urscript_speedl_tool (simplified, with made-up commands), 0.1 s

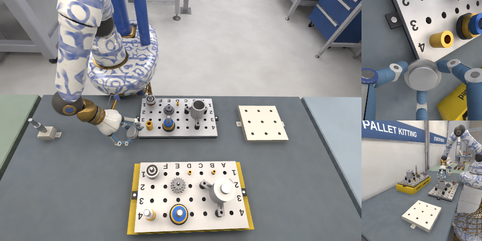R -163 607 321, 51 85 11, 61 -27 -75, 51, tips 0 -32 146, 30 17 147, -30 17 146. Base. Camera 1525, 4 85 53, 100 -5 0

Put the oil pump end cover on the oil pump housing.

speedl(in_tool([0.017, -0.020, -0.002, -0.46, 0.51, 0.14]), a=5)
rq_move(190)
set_thumb([0.000, 0.000, 0.000])
set_index([0.000, 0.000, 0.000])
set_middle([0.000, 0.000, 0.000])
set_base([0.000, 0.000, 0.00])
